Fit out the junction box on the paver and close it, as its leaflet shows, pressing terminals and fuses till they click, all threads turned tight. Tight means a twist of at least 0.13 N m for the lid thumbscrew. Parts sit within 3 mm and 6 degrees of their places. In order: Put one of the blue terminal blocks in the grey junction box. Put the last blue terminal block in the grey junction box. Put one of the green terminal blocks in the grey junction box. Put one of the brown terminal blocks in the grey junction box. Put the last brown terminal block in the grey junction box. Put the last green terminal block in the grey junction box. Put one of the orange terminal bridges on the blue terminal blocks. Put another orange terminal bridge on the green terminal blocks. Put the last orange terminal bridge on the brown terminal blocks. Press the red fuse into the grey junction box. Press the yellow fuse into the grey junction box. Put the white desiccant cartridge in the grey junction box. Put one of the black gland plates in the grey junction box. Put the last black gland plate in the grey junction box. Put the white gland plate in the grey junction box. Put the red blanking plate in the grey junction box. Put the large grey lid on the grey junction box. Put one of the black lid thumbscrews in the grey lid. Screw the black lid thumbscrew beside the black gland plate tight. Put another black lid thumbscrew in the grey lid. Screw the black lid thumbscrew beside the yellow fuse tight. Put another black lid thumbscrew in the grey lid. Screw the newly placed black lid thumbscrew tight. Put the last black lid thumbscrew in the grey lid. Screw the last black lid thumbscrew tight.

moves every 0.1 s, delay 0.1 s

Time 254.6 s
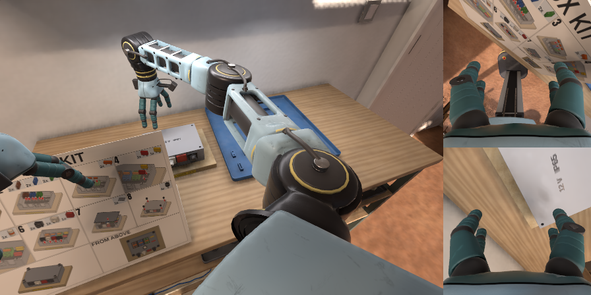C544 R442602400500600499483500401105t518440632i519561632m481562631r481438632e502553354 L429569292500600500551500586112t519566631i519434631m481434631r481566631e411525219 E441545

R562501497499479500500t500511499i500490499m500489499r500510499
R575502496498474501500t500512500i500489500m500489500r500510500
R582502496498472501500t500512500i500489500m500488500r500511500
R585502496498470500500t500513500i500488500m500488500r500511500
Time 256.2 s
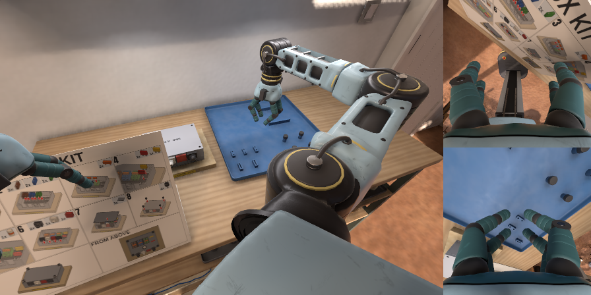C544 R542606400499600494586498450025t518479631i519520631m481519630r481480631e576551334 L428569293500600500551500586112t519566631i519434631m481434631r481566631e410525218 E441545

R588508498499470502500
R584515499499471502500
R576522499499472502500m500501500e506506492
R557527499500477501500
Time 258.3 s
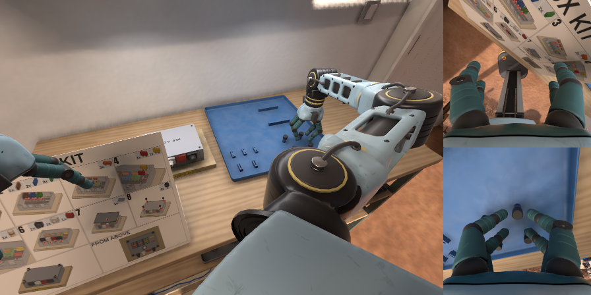C544 R576626400500600492600500494028t518478631i519522631m481522631r481477631e580554330 L428570293500600500551500586112t519566631i519434631m481434631r481566631e410525218 E441545

Rt500504500i500495499m500495499r500504499
Rt500513496i500479492m500479493r500520493
Rt500505500i500495500m500495500r500504500
Ri500497501m500498501r500502501
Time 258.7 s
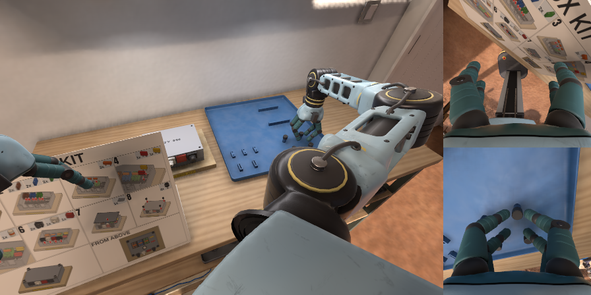C544 R576626400500600492600500494017t518483630i519516630m481516630r481483630e580554330 L428570293500600500551500586112t519566631i519434631m481434631r481566631e410525219 E441545

Rt500498501i500504502m500502503r500498503
Rr500501502
Rt500510496i500484493m500487494r500513495
Rt500523489i500466481m500470481r500530482
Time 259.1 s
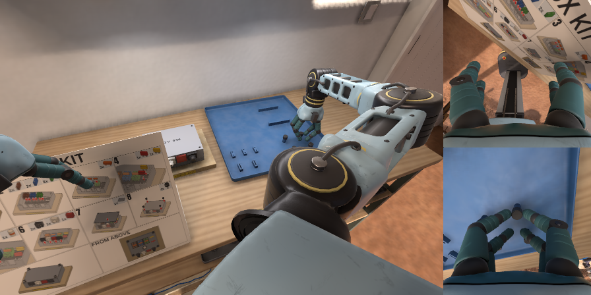C544 R576626400500600492600500494018t518483631i519517631m481512631r481487631e580554330 L428570293500600500551500586112t519566631i519434631m481434631r481566631e410525219 E441545

Rt500532480i500455465m500460466r500540467
Rt500530482i500458468m500467473r500533473
Rt500529483m500468474r500532474
hold
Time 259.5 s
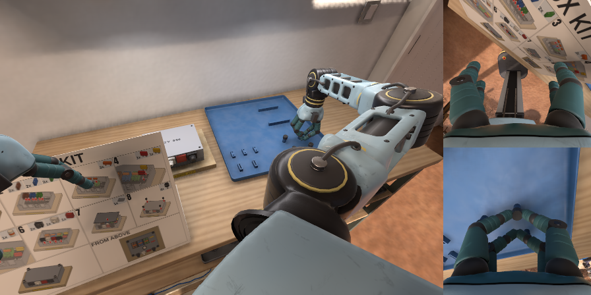C544 R576627400500600492600500494010t518487629i519514630m481504627r481495627e580554330 L428570293500600500551500586112t519566631i519434631m481434631r481566631e410525218 E441545

Ri500458467r500532473
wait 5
R499499499
hold
hold
R500491498
R499481498
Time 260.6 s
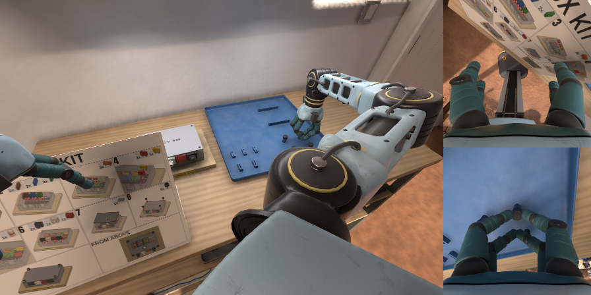C544 R576627400500600492600500494010t518487629i519514630m481504627r481495627e580554330 L428570293500600500551500586112t519566631i519434631m481434631r481566631e410525219 E441545

R497466497500498501500
R492454495501493501500e505492493
R480447491501481502500e506492491
R466445486502468502500e507493489
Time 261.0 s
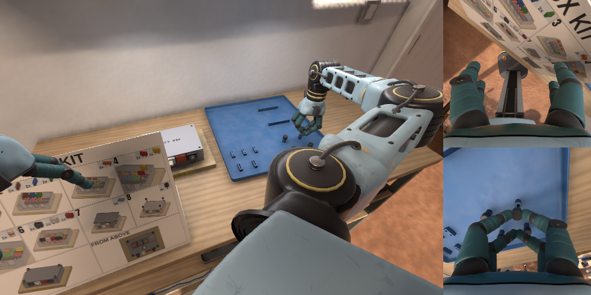C544 R575619400500600492600500496010t518487629i519514630m481504627r481495627e581552328 L428570292500600500551500586112t519566631i519434631m481434631r481566631e410525218 E441545

R452453481502458503500e506493490
R441464478502453503500e504496493
R433477476502451502500e501498498
R428487476502450502500e497501505
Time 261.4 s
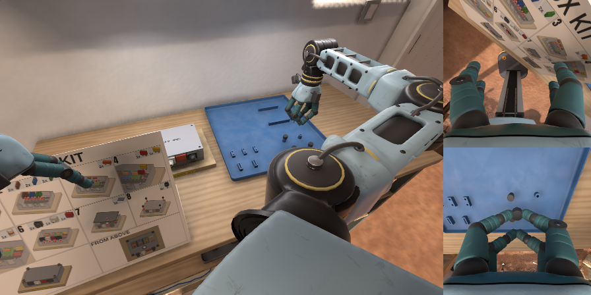C544 R563603396500600495594502533010t518487629i519514630m481504627r481495627e583549324 L428569293500600500551500586112t519566631i519434631m481434631r481566631e410525219 E441545

R426494476502450502500e494501510
R424497476502450502500e490503516
R423499477502450502500e487503520
R422499477502450502500e482505526
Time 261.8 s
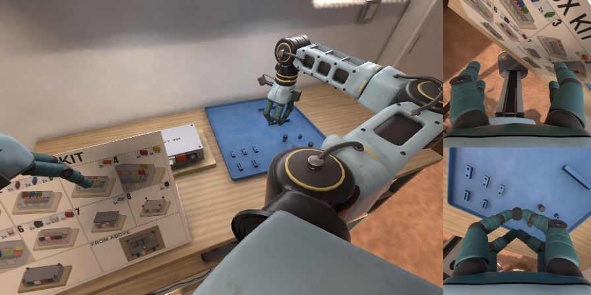C544 R541600389501600498565501576010t518487629i519514630m481504627r481495627e582549326 L428569293500600500551500586112t519566631i519434631m481434631r481566631e410525219 E441545

R421499478502450501500
R420499478502450501500
R419499479502450500500
R418499479501450500500
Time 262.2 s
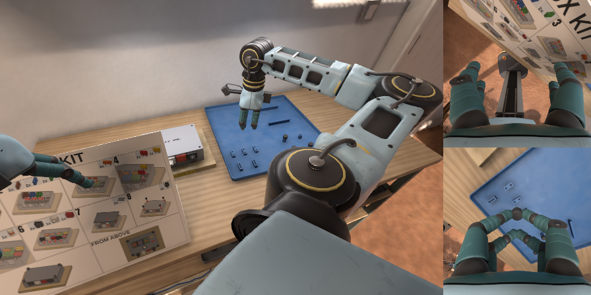C544 R514601382501600501512499599010t518487629i519514630m481504627r481495627e573551337 L428569293500600500551500586112t519566631i519434631m481434631r481566631e410525219 E441545

R417499479501450500500
R417499478502450499500
R416499478502450499500
R415499477502450499500
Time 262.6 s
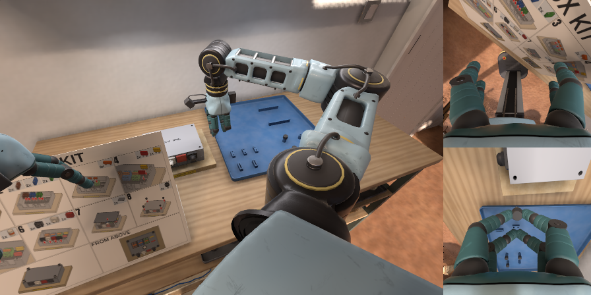C544 R492600377502600502466498594010t518487629i519514630m481504627r481495627e562552347 L428569293500600500551500586112t519566631i519434631m481434631r481566631e411525219 E441545

R414499477502450499500
R413499476502451498500
R414499476502452498500e418504515
R418500477502455498500
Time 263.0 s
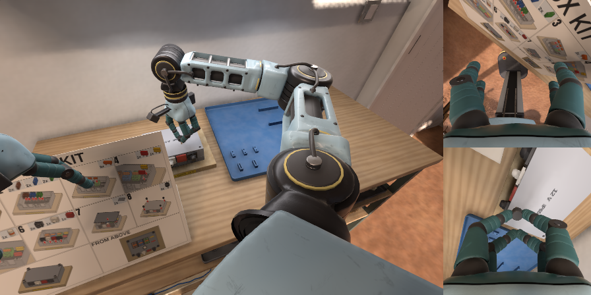C544 R466601370502600505423498564010t518487629i519514630m481504627r481495627e540555356 L429569293500600500551500586112t519566631i519434631m481434631r481566631e411525219 E441545

R435504480502463498500
R454508485502474499500
R474509491502485500500
R488507495
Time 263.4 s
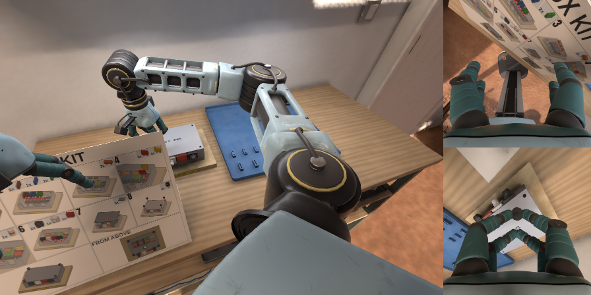C544 R444601364503600507404501527010t518487629i519514630m481504627r481495627e519555358 L429569293500600500551500586112t519566631i519434631m481434631r481566631e411525219 E441545

R495504498t500528484i500457466
hold
hold
hold
